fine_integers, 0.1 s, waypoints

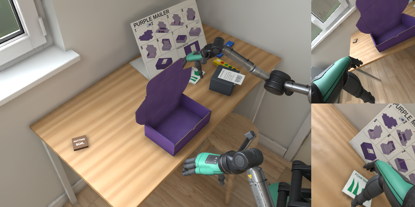R 754 -331 40, 1 0 -100, 99 -15 1, 96, tips 15 -12 123, 21 104 125, 4 106 125, -12 107 121, -28 104 102. L 517 270 154, 0 0 -100, -99 11 0, 96, tips 15 12 123, 21 -106 124, 4 -106 125, -12 -106 121, -28 -104 102. Base. Camera 478 784 1014, 27 -63 -73, -92 -39 0
75362,-33133,3981,23694,20461,104,9600,1509,-1213,12304,2111,10418,12474,375,10619,12499,-1235,10691,12132,-2777,10445,10214,51716,26966,15416,20896,-23382,3,9600,1480,1191,12299,2055,-10551,12426,360,-10635,12527,-1232,-10632,12125,-2827,-10409,10240,0,0,0

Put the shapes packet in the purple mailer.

75363,-33173,3735,23666,20437,156,9600,1516,-1173,12310,2100,10515,12428,371,10620,12495,-1231,10705,12128,-2759,10360,10269,51711,26996,15433,20895,-23380,7,9600,1483,1187,12352,2052,-10556,12436,358,-10605,12578,-1226,-10650,12120,-2765,-10500,10167,0,-44,4
